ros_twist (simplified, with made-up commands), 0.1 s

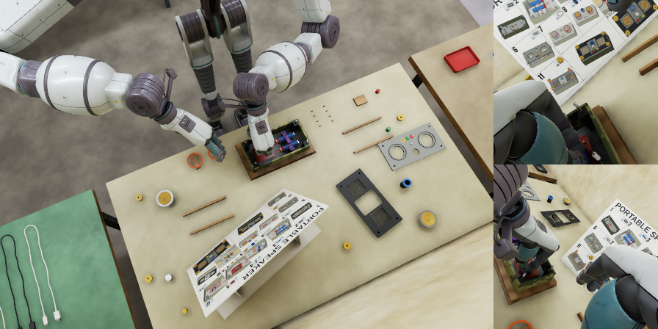R 439 -236 192, -1 0 -100, 82 57 0, 119, tips 21 -14 152, 30 130 154, 6 130 155. L 486 -60 49, 1 0 -100, -100 1 -1, 0, tips 22 -48 153, 26 -64 155, 9 -54 86. Base. Camera 861 -262 1185, -29 12 -95, 41 91 -1

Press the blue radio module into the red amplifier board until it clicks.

right_twist: {linear: {x: 0.000, y: 0.000, z: 0.000}, angular: {x: 0.00, y: 0.00, z: 0.00}}
right_gripper: {position: 0.119}
right_thumb: {thumb_x: 0.000, thumb_y: 0.000, thumb_z: 0.000}
right_index: {index_x: 0.000, index_y: 0.000, index_z: 0.000}
right_middle: {middle_x: 0.000, middle_y: 0.000, middle_z: 0.000}
left_twist: {linear: {x: 0.001, y: -0.002, z: 0.010}, angular: {x: 0.00, y: 0.00, z: 0.00}}
left_gripper: {position: 0.000}
left_thumb: {thumb_x: -0.012, thumb_y: 0.081, thumb_z: 0.020}
left_index: {index_x: -0.023, index_y: -0.092, index_z: 0.030}
left_middle: {middle_x: 0.000, middle_y: 0.000, middle_z: 0.032}
cmd_vel: {linear: {x: 0.000, y: 0.000}, angular: {z: 0.00}}
